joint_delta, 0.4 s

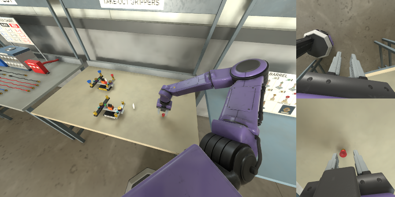R joints 137 60 16 118 80 62 69, 416 -334 55, 0 1 -100, 70 72 0, 44. L joints 134 104 62 126 -37 -137 2, 350 429 222, 0 0 -100, 96 27 0, 26. Torso joints 735. Base. Head -30 48. Camera 118 -40 669, 58 -33 -75, -50 -87 0

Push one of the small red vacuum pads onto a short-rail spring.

R512511481500490502491500 L500500500501500500501500 B500500500
